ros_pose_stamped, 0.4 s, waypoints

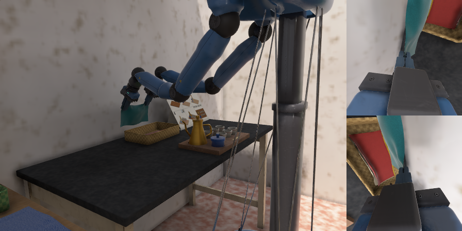R 743 -101 1020, 54 0 -84, 84 0 54, 2. L 743 97 1021, 55 0 -84, -84 0 -55, 6. Base. Camera -362 1201 1255, 56 -81 -18, -82 -57 -3
right_pose: {position: {x: 0.7434, y: -0.1005, z: 1.0201}, orientation: {x: 0.679, y: 0.678, z: 0.201, w: 0.198}}
right_gripper: {position: 0.0020}
left_pose: {position: {x: 0.7434, y: 0.0969, z: 1.0211}, orientation: {x: -0.678, y: 0.677, z: -0.203, w: 0.201}}
left_gripper: {position: 0.0062}
base: {forward: 0.0000, left: 0.0000, turn_left: 0.000}

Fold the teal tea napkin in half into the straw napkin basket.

right_pose: {position: {x: 0.7439, y: -0.0995, z: 1.0198}, orientation: {x: 0.679, y: 0.678, z: 0.200, w: 0.199}}
right_gripper: {position: 0.0000}
left_pose: {position: {x: 0.7439, y: 0.0980, z: 1.0206}, orientation: {x: -0.678, y: 0.677, z: -0.204, w: 0.200}}
left_gripper: {position: 0.0074}
base: {forward: -0.0049, left: -0.0687, turn_left: -0.023}
